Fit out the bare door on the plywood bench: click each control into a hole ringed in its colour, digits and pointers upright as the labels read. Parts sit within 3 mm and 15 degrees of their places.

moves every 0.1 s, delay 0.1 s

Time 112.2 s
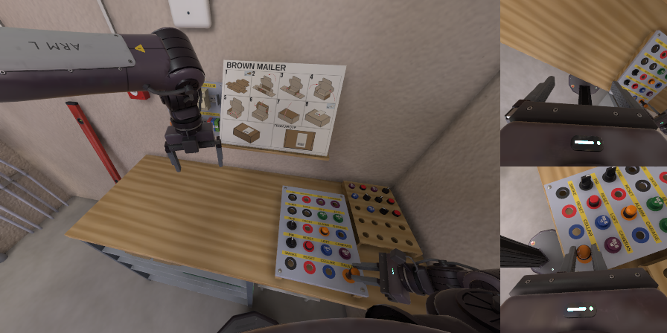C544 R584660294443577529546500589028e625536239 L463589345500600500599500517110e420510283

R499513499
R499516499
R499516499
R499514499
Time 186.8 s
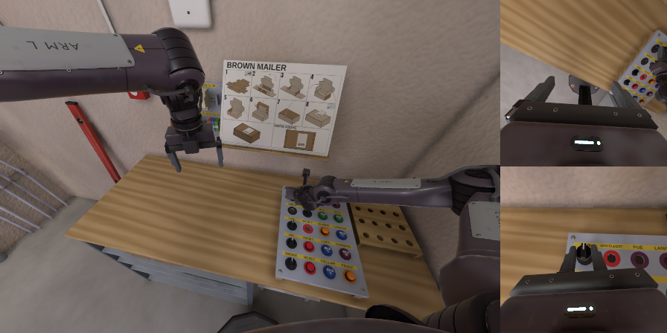C544 R552658376506571570600500492028e608564299 L463589344500600500599500517110e420509282

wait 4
R500503499501501500500e493499506
R500507499501502500500e492502507
R499509499500502500500
R499510499
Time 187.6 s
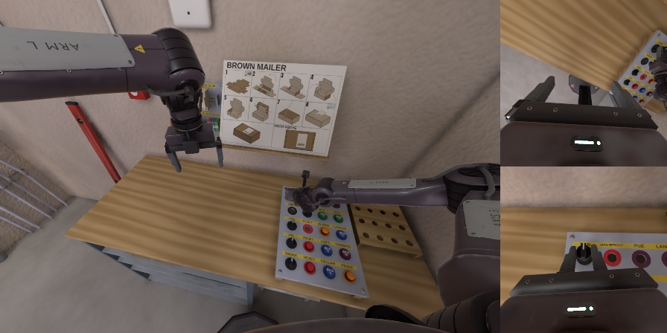C544 R552661376507571570599500490028e606565301 L463590344500600500599500517110e420509282

R499512499
R500514498
R500514498
R499514499
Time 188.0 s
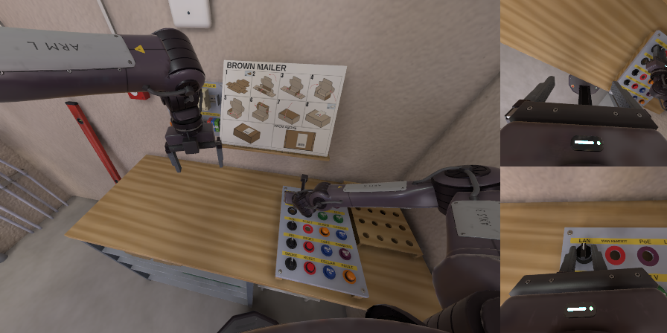C544 R552668376507571570599500490028e604568302 L463590344500600500599500517110e420509282

R499514499
R499516498
R500517498
R500517498
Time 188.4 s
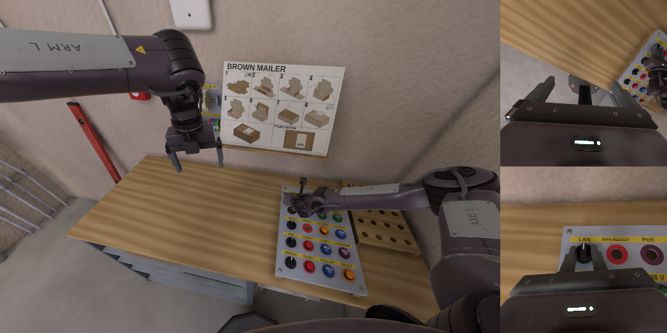C544 R552669379508568573599500489028e603569306 L463590345500600500599500517110e421510285

hold
hold
R500509498
R500502498
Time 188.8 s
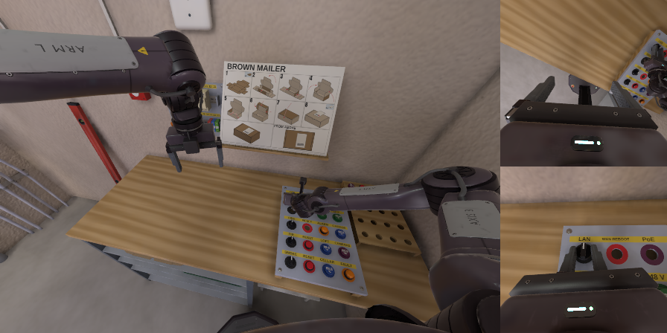C544 R552669378508569572599500489028e603569305 L463590345500600500599500517110e421510284

R499499498
R499497498
R499496499
hold
